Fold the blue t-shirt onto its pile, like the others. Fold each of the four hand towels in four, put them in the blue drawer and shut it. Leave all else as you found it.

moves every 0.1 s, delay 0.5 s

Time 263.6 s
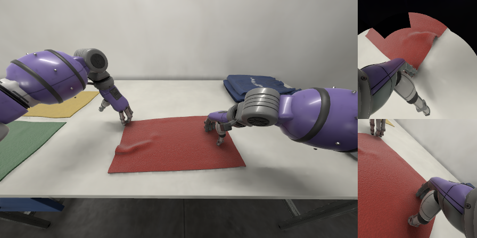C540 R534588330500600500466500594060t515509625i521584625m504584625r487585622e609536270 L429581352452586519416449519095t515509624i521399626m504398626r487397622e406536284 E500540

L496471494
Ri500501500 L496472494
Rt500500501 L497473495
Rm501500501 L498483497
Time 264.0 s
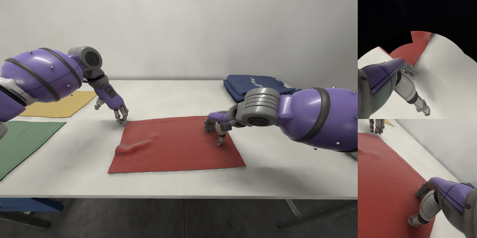C540 R534588329500600500466500594060t515509624i521584625m504584625r487585622e609536270 L425578352452586519416449520095t515509624i521399626m504398626r487397622e406534284 E500540

hold
hold
hold
L504502496502493498500t500498501r500501500e493499495
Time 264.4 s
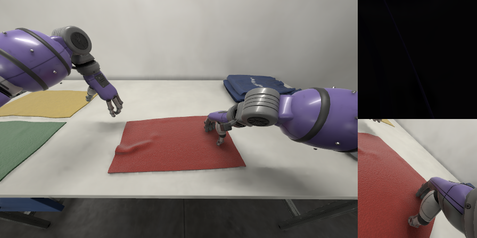C540 R534588329500600500466500594060t515509624i521584625m504584625r487585622e609536270 L423565350452586519416449519095t515509624i521399626m504398626r487397622e404529283 E500540

L507504492503486496500t500494502i499500500m500501500r500503500
Rt500500499m500500499 L508504490503484495500t500497501i500499500r500502500
L508505490503484495500t500497500i500502500m500504500r500504500
L509505490503483495500
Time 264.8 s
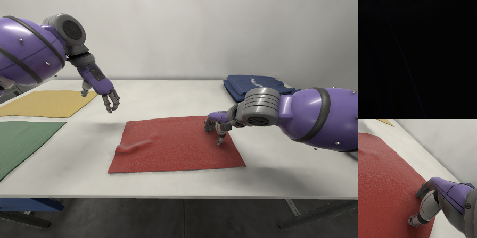C540 R534588330500600500466500594060t515509625i521585625m504584626r487585622e609536270 L423562349452586519416449519095t515509624i521399626m504398626r487397622e405528283 E500540

L509505490503484495500t500499499i500501499m500504499r500504500
Ri500499500 L508505491503484495500t500498500m500503500
Rt500500501 L508505490502484495500t500497500i500499498m500504500r500503500
Rm500500501 L508505490502484494500t500499500i500494498m500501500
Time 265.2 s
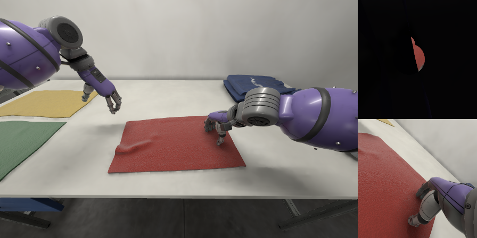C540 R534588329500600500466500594060t515509624i521585625m504584625r487585622e609536270 L426564346453587513412453501091t515505625i521399626m504398626r487400622e401529280 E500540

L509505490503484494500t500494501i500496499m500502500
L508504490503484495500t500497500i500499499m500503500r500502500
L508504490503484495500i500505500m500505500r500504500
L508505490503484495500i500509499r500503500e491500488
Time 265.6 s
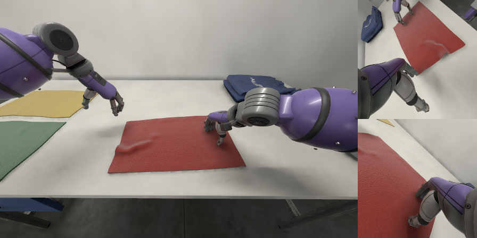C540 R534588329500600500466500594060t515509624i521584625m504584625r487585622e609536270 L430566341458590506412460475083t515502625i521404627m504404625r487404622e395532274 E500540

Rt500500499m499501500 L508505490503483495500i500499500m500501500r500503500
L508505490503484495500t500492500i500501501m500503500r500502500
L509505490503484495500t500497500i500503500m500503500r500503500
L508505490503484495500t500497499r500503500
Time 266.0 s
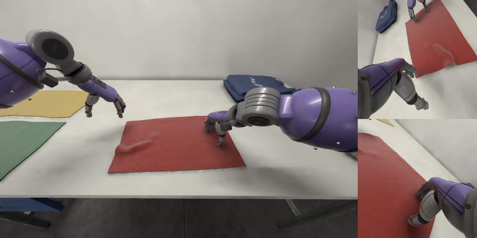C540 R534588329500600500466500594060t515509625i521584625m504584626r487585622e609536270 L433568337463593501417467455079t515498625i521402626m504406625r487406622e391534270 E500540

L508505490503484495500t500498499i500508499m500503500r500504500
Rt500500501 L508505490503484495500t500496500i500497500
Ri500501500m501500500 L508505490502484495500t500498500i500500499
L508504489503484495500t500498500i500504500m500503500r500502500
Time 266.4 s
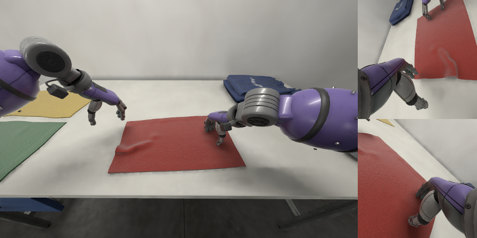C540 R534588330500600500466500594060t515509624i521584625m503584625r487585622e609536270 L438571332471596497430477433070t515494625i521407626m504411625r487410622e387535264 E500540

L509505489503484495500t500495500i500505500m500501500r500503500
L509505489503483495500t500498500i500502500m500502500r500502500
L508505490503484495500t500497500i500505500m500504500r500504500
Rt500500499 L508505490503484495500i500504500
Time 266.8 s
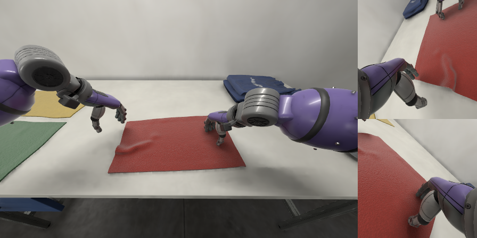C540 R534588330500600500466500594060t515509624i521584625m504584625r487585622e609536270 L441573328479598495447484417065t515491624i521409626m504414625r487414622e385536260 E500540

Ri500499500 L508505490502484495500t500497500i500505500m500505500r500504500
L508505489502483495500t500499500i500501500m500501500e500500500
L508505489503484495500t500493500i500504500m500502500r500503500
L508505489503484495500t500497500i500504500m500503500
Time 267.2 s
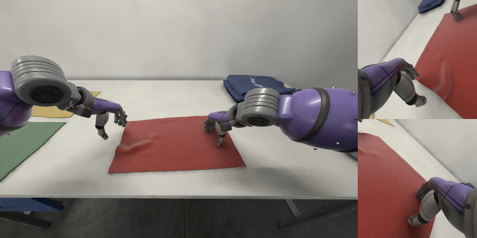C540 R534588330500600500466500594060t515509625i521585625m504584625r487585622e609536270 L445574324486599496465491407058t515488624i521414625m504415625r487416622e384537258 E500540

L508505490502485496500t500494500
L505507494501491498500t500501500
Rt500500501 L502509498501497499500
Rm499500500 L500510499
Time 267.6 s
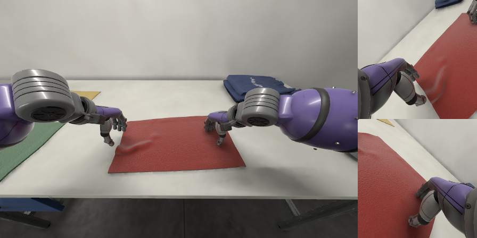C540 R534588330500600500466500594060t515509624i521584625m504584625r487585622e609536270 L449577319496600498491498400051t515486624i521419625m504420625r487421622e383538257 E500540

L500510500
L500510500
L500510500
L500509500
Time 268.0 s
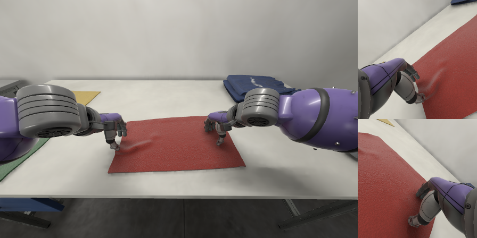C540 R534588330500600500466500594060t515509624i521584625m504584625r487585622e609536270 L451580316500600500505500400045t515483624i521423625m504423625r488422622e384540258 E500540

Rt500500499m500501500 L500509500
L500510500
Ri500501500m501501500 L500510500t500502500i500498500m500498500r500498500
L500506501
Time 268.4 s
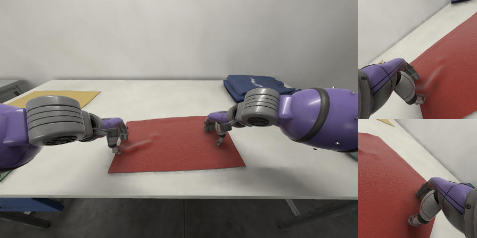C540 R534588330500600500466500594060t515509625i521584625m503584625r487585622e609536270 L451584316500600500505500400046t515484624i521423625m504423625r488422622e384542258 E500540

Rm501500501 L500502502t500503500i500497500m500497500r500498500
L500501503t500504500i500497500m500496500r500498500
Rt500500501 L500501503i500497500m500496500r500498500
Ri500499500 L500501502t500505500i500495500m500495500r500497500
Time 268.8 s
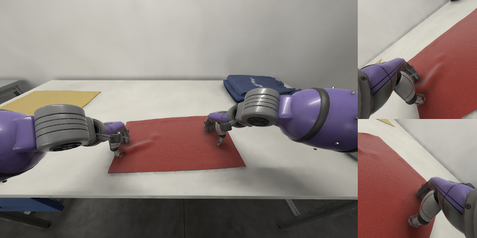C540 R534588330500600500466500594060t515509624i521584625m504585625r487585622e609536270 L451588316500600500505500400046t515484624i521423625m504423625r487422622e384544257 E500540

L500501502m500495500
L500501503t501506500i500494500m500494500r500496500
L500501503i501495500m501495500
Rm499500500 L500501502t501506500i501494499m501494500r500496500
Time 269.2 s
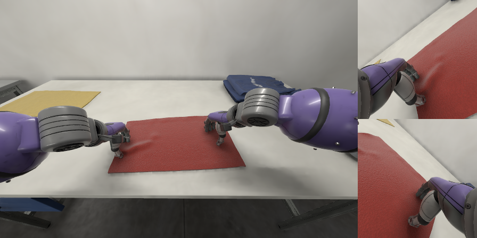C540 R534588330500600500466500594060t515509624i521585625m504585626r487585622e609536270 L451588317500600500505500400053t515487624i521420625m504419625r487419622e384544258 E500540

L500501502t500506500i501494499m500494500r500496500
Rt500500499 L500501502t500506500i500494500
Rm500500499 L500501502t500506500i500495500m500495500r500497500
L500501503t500506499i499496500m500495500r500497500
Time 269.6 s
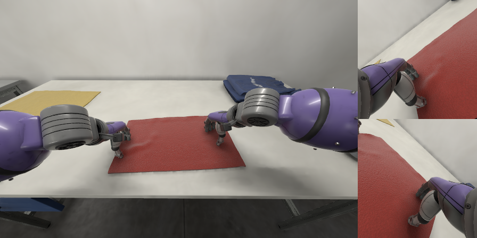C540 R534588330500600500466500594060t515509625i521584625m504584626r487585622e609536270 L451588318500600500505500400064t515492624i521414625m504413625r487415622e384544258 E500540

L500501503t500507500i499496500m500493501r500496500
L500500502
R500500500 L500499503t500504500
R501496500t500500501m500500501 L501496504t500501500i500501500m500498500r500501500
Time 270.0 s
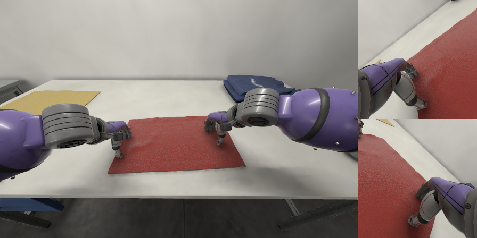C540 R534588330500600500466500594060t515510624i521584625m504584625r487585622e609536270 L451589318500600500505500400074t515497624i522407625m504409625r487411622e385544259 E500540

R502491501 L502491506t500490501i500507501m500503500r500504500e502494506
R503488501 L502487506t501481501i500511501m500507499
R503489501 L502488506t501477500i500513501m500508499r500502500
R502493501 L501492504t500504499i500498500m500501500r500497500
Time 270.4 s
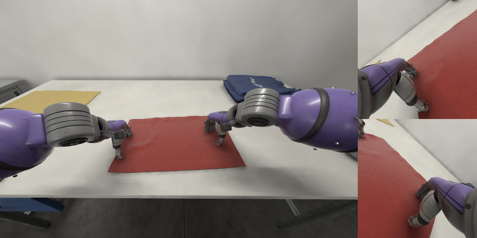C540 R534588330500600500466500594060t515509624i521584625m504585625r487585622e609536270 L451588320500600500505500400084t515503624i521403625m504405626r487408622e385544259 E500540

R501497501 Lr500496500
Lt499514499
hold
Rt500501500i500499500m500498500r500499500 Lt500499500i500501500m500502500r500502500
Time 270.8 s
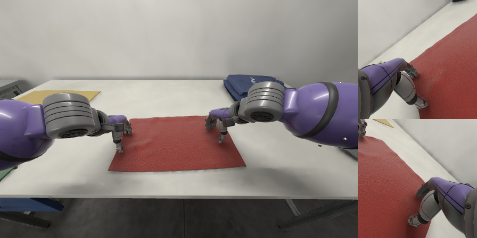C540 R535584330500600500466500594060t515509625i521584625m504585626r487585622e610534270 L452584322500600500505500400060t516487625i521414626m504410625r487411622e386542262 E500540

R503500501500503500500t500503500i500498500 L500500502t500496500i500499500m500501500
R506500502501506500500t500501500m500498500r500498500 L500501503t500491501i500502500m500502500r500505500
R507501502501507500500t500502500i500498500r500498500 L501501504t500496500i500503500m500504500
R507501501500506501500t500507499i500495500m500497499r500497500 L500501504t500496500i500505500m500505500r500505500
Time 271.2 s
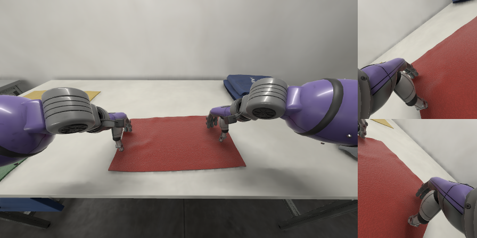C540 R536583330500600500466500594060t515509625i521584625m504585626r487585622e610534270 L452583322500600500505500400075t515498624i521408626m504408625r487407622e386541262 E500540

R507501502500506500500t500500499i500499500m500499500 L500500504i500503500m500505500
R507500502500506500500t500505500i500496500m500497500r500497500 L500500504t500497500i500503500m500505500r500505500
R507501502501507500500t499500500i500499500 L500500504501500500500t500497500i500503500m500504500
R508501502501507500500t500504500i500498500m500499500r500497500 L500500504t500496500i500505500m500505500r500505500
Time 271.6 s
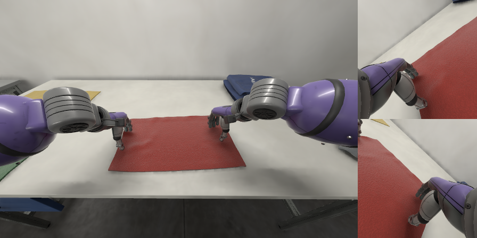C540 R538583331500600501472499596056t515511625i521582625m504583626r487583622e610534269 L452583323500600500505500400067t515492625i521409626m504411625r487412622e387542262 E500540

R507501501500506500500t500501500m500498500 L500501503t500496500i500503500m500504500r500504500
R507500502500506500500t500503500i500497500r500497500 L500501503t500496500i500505500m500505500r500505500
R507500502500507500500t500501500i500498500m500498500e501497499 L500501504501499500500t500496500m500504500r500504500
R507501502501506500500t500504500i500498500r500499500e502497498 L500500504i500504500
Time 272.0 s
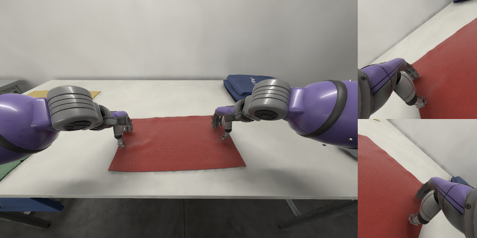C540 R541583331500600501481499598049t515515624i521578625m504580625r488580622e611534268 L452583325500600501505501400059t515490625i521414626m504417625r487417622e387542263 E500540

R504503501501504500500t500499500i500501500m500498500 L500502502t500501500i500501500m500501500
R501505500t500499500i500501500m500499500 L500505500t500495499i500503499m500502499
R500505500 L500506500t500499500m499500500
R500506500 L500506500t500496500i500503500m500501500
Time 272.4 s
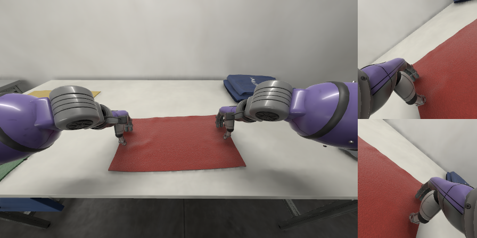C540 R543583332500600501490499599045t515517624i521577625m504578625r488577622e611535268 L452583326500600501505501400051t515486625i521418626m504422625r487421622e387542263 E500540

R500506500 L500506500t500501500m500499500
R500506500i500499500 L500506500
R500506500 L500506500
R500505500 L500505500
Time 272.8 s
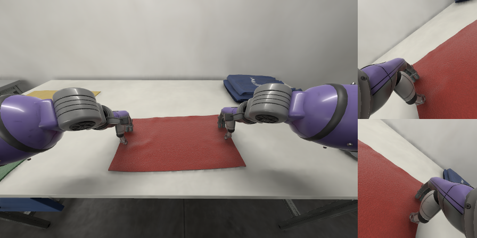C540 R545585332500600502495498600044t515517624i521577625m504577625r488577622e612534267 L452585327500600502506502400043t515482624i520422625m504424625r487423622e388543264 E500540

R500503500 L500503500
L500502500
Li501500500
hold
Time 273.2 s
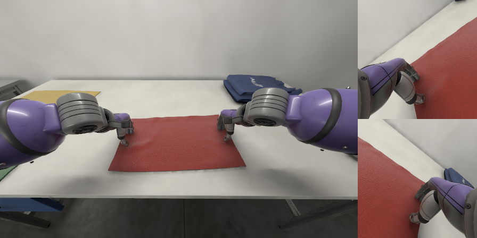C540 R545588332500600502494498600044t515517624i521576625m504577625r488577622e612536267 L452588327500600502506502400044t515483624i520424626m504423625r487423622e388544263 E500540

Rt500503500i500498500m500498500r500498500 Lt500498501i501502500m500502501r500502500
Rt500505500i500497500r500494500 Lt500496500i500503499m500501500r500506500
Rt501512498i500493499m500497499 Lt501489499i500507499m500503500
R500502500t501516497i500491498m500495499r500495500 Lt501483497i499510499m500504499r500505500
Rt501515497i500491498m500495499r500496500 Li499509499m500505499r500503500
Ri500494499m500495499r500496500 Lt501489498i500507499m500505499r500504500
Rt500505499i500495500m500496500r500496500 Lt500495499i500506499m500504500r500505500
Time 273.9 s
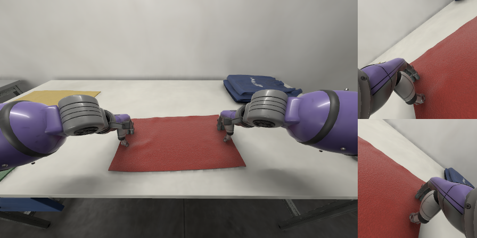C540 R545588333499600502494498600043t515518624i521575625m504576625r488576622e612536268 L452588327500600502506502400043t515482624i521424626m504424625r487424622e388544264 E500540

R500501500t500502500m500497500r500496500 Lm500503500
Rt500499501i500499500r500496500 Lt499502501i500501500r500504500
Lt499503501m500502500r500503500
Rt500498501m500499500r500497500 Lr500503500
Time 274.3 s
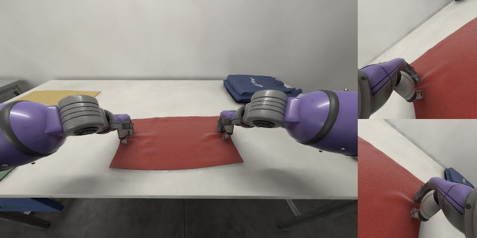C540 R545588333500600502494498600020t516533622i521566624m504570624r488569622e612536268 L452588327500600502506502400022t516468622i520433625m504429624r487430622e388544264 E500540

Rt500500501i500499501m500498501 Lt499501500i500501500
Rt500505499i500496500m500497500 Lt500495499i500504500m500503500
Rt500508498i500494499m500496500r500499500 Lt500492498i500505499m500503500r500501500
Rt500510497i500493498m500495499r500498500 Lt501491498i500506499m500504500
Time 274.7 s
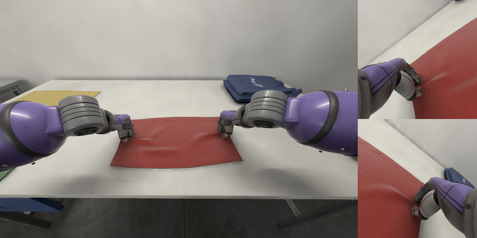C540 R545588332500600502494498600015t516535622i521563624m504567624r488564622e612536267 L452588327500600502506502400015t516465622i521437624m504432624r487435622e388544263 E500540

Ri500494499r500497500 Lt501492498i500505499m500504499r500502500
Rm500497500 Li500505499m500504499r500502500
Rt501507498i500495499m500497500r500498500 Lt500493498i500506498m500504499r500503500
Rt501508498i499494499m500496500r500498500
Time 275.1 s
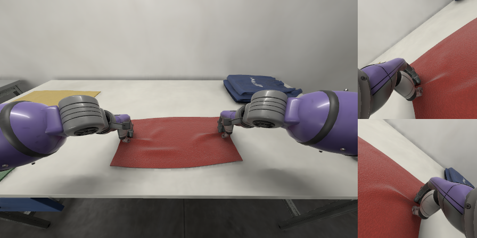C540 R545588332500600502494498600009t516538622i521561624m504564624r488562622e612536267 L452588327500600502506502400011t516463622i521440624m504435624r487438622e388544263 E500540

Ri499494498m500496499r500498500 Lt501493498i499506498m500503500r500502500
Rt501509497m500496499r500498500 Lt501493498
Rt501510497i500493498m500496499r500497500 Lt501492498i499506499r500501500
Li500507498m500502499r500501500
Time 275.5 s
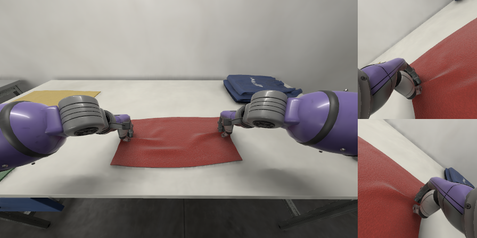C540 R545588332500600502494498600005t516540622i521558624m504562624r488559622e612536267 L452588327500600502506502400005t516460621i521441624m504438624r488440622e388544263 E500540

Lt501491497m500503499r500502500
Rt501510496i500492497m500496499r500499500 Li500508498
Rt501511496r500499500
Lr500501500
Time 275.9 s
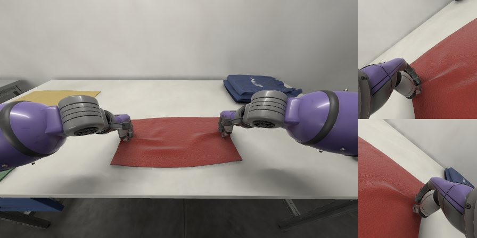C540 R545588332500600502494498600003t516540622i520558624m504559624r488557622e612536267 L452588327500600502506502400004t516460622i520441624m504440624r488442622e388544263 E500540

Lt501490496m500503499r500501500
Rr500499500 Li500508497
Lr500501500
hold
Li499508497
